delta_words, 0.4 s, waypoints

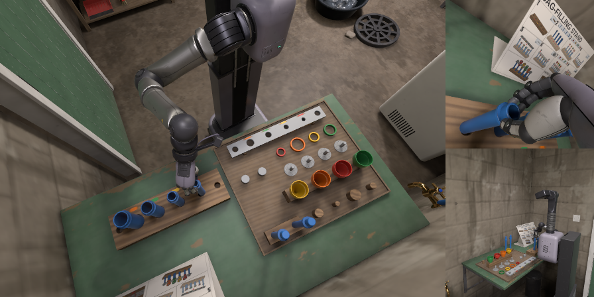R -109 679 149, 4 100 -1, -16 -1 -99, 17, tips 13 23 104, 21 53 105, 6 52 105, -8 36 47. Base. Camera 869, -3 93 36, 100 3 0

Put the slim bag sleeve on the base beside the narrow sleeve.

R down 5 away 1 tipnear 1 tipleft 1 close 15t502514496i498489496m500497499r500499501 B500500500
